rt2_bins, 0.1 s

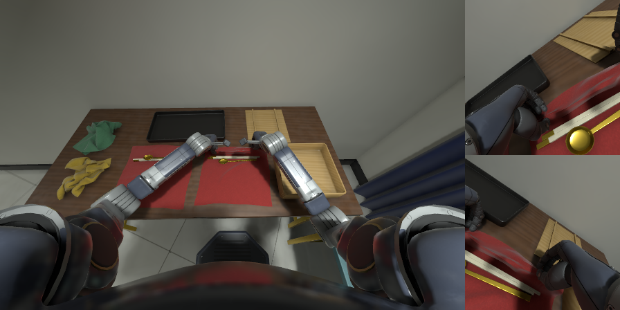R 547 -108 48, 5 10 -99, 100 0 5, 0, tips 15 44 122, 21 57 125, 4 54 124, -12 52 121, -27 54 109. L 554 91 14, 0 -10 -100, -100 0 0, 15, tips 16 -35 122, 21 -64 124, 4 -66 124, -12 -64 122, -28 -66 109. Base. Head 0 57. Camera 103 0 674, 54 0 -84, 0 -100 0

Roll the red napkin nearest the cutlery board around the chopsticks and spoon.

0 128 128 128 128 128 128 255 128 128 128 128 128 128 128 128 128 128 128 128 128 128 128 128 128 128 128 128 128 223 128 128 128 128 129 128 128 129 128 128 129 128 128 128 128 128 128 128 128 128
